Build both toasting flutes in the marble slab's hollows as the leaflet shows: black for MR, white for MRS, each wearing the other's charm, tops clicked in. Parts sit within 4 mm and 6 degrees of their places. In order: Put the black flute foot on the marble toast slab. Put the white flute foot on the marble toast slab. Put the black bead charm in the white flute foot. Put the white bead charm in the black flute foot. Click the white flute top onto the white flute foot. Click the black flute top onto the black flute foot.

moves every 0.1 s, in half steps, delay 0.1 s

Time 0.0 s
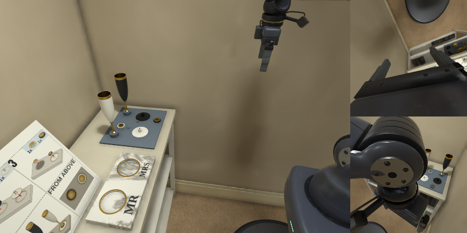C537 R578575422500600500472500404110e603498344

hold
B504500500
B513498500
B525497500
B538496500
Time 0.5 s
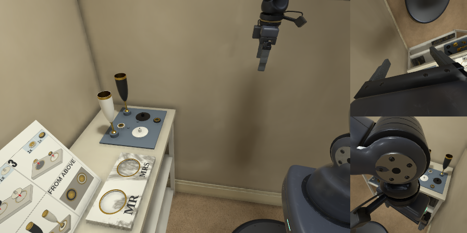C537 R575575423500600500472500404110e601498345

B548495501
B555493501
B559493500
B562493500
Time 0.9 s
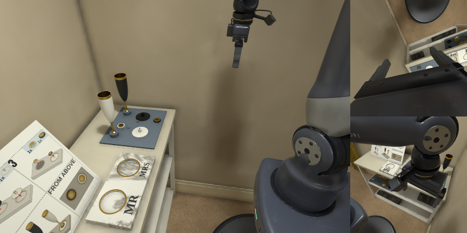C537 R554575432500600500473500404110e582498353

B560493501
B556493501
B552494500
B542496500
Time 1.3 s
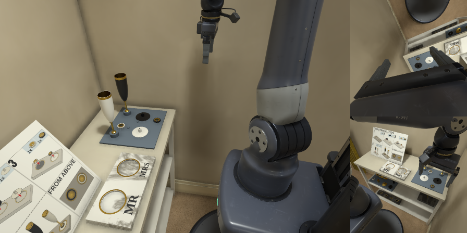C537 R532575441500600500473500404110e558498363

B532497500
B519498500
hold
hold
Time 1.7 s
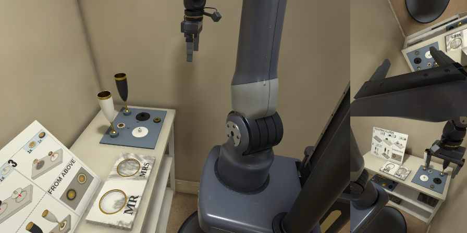C537 R518575446501600499473500404110e544498368

hold
hold
hold
hold
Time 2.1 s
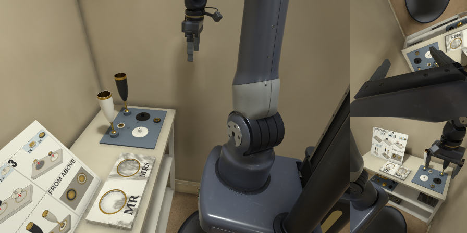C537 R519575446500600500473500404110e544498368

R492508500500500500460
R481520504500500500460
R465540509500500500460
R450558512502500502460
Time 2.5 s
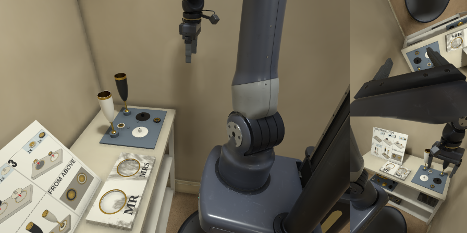C537 R516578447501600500473500404091e544498370

R438568513502500502460
R433572514502500502460
R429576515501500504468
R430574513501500504500
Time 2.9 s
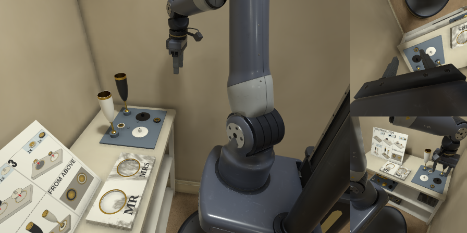C537 R502594450499600500473500404055e537502378

R430576513501500504500
R429576515501500504500
R431574515503500505500
R431576515503500505500
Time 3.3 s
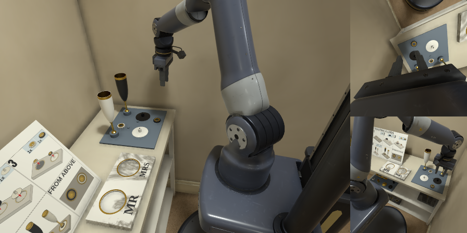C537 R486610453497600501473500404036e527508389

R431576515501500504500
R431578513501500504500
R433578514501500504500
R436580512501500504500
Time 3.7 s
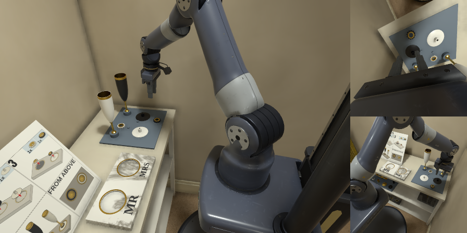C537 R471627456494600502473500404036e516518399

R446576513501500504500
R457568509
R472552506502500502500
R487532501
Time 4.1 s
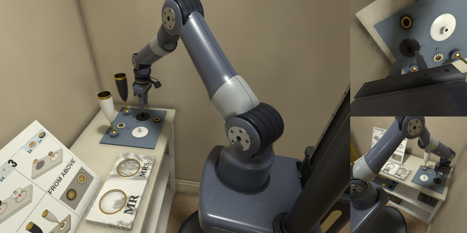C537 R460644459493600502473499404036e506531406

R498514502502500502500
hold
hold
hold
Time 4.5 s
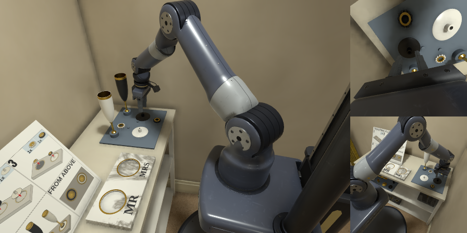C537 R459647459492600502473500404036e504534408

R500498498
hold
R501496496
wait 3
R500516498
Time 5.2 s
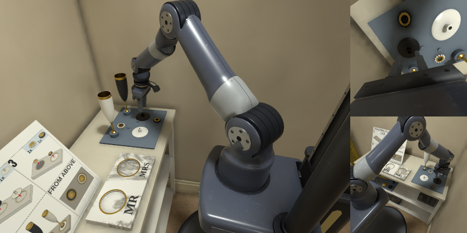C537 R459647459492600502473500404036e504533407

R500532498
R498538498
R498532498
R498524498
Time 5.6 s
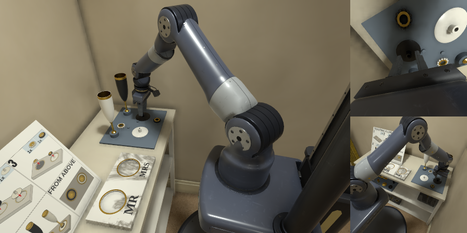C537 R459653459492600502473500404036e503537409

R500516500
hold
hold
hold
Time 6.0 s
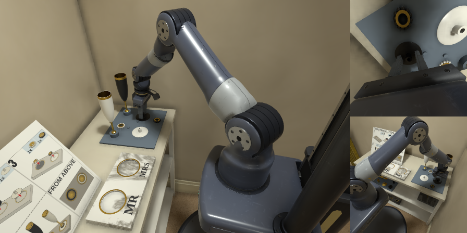C537 R458656459492600502473500404036e502539410

hold
R500500498500500500464
hold
hold
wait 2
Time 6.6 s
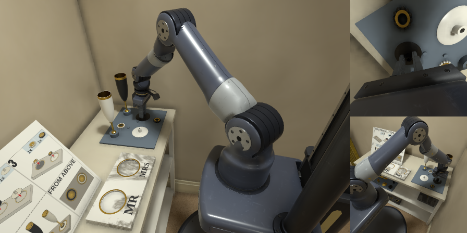C537 R458657459492600502473500404022e501539410

hold
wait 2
R502486498
R503474495
R502466474
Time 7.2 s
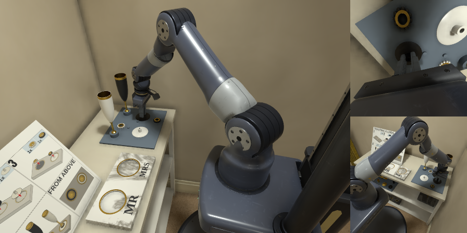C537 R458656458492600502473500404015e502539410

R497464448
R495468423
R493474404
R492480398
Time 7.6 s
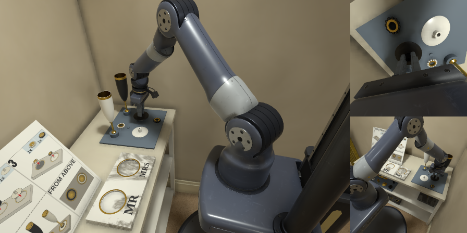C537 R458649448492600503473500404015e503530403

R491484393
R492486396
R492488396
R492490396
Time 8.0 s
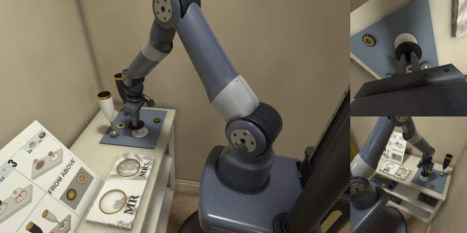C537 R456645426492600503473500404015e502521390

R492492398
R492492398
R490492395
R493492394
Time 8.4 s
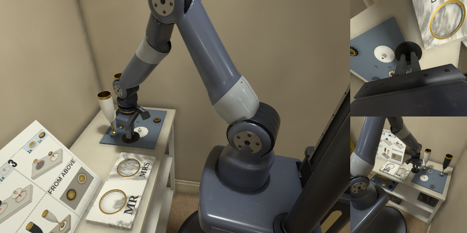C537 R454643406492600503473501404015e501516378

R492494396
R491494393
R492496396
R493498394
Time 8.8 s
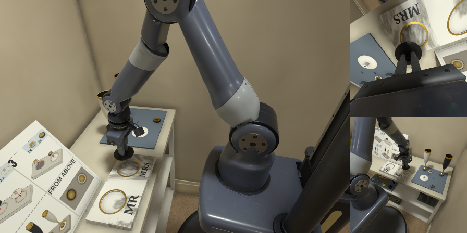C537 R451642380492600503473501404015e500513365

R492500398
R492502396
R492506396
R492512406
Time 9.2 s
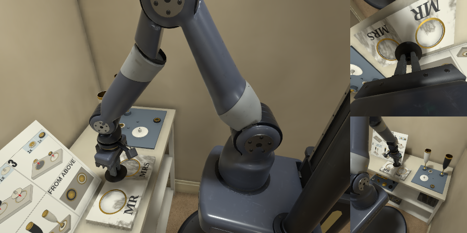C537 R449642357492600503473501404015e499512353

R493516421
R498520446
R499520475
R500512492
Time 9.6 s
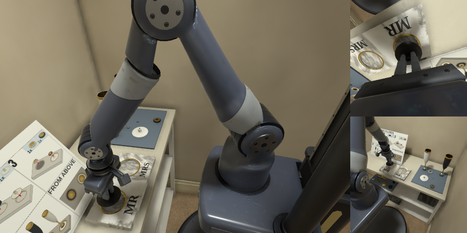C537 R448646340492600503473501404015e496515343

hold
hold
hold
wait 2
R501498504
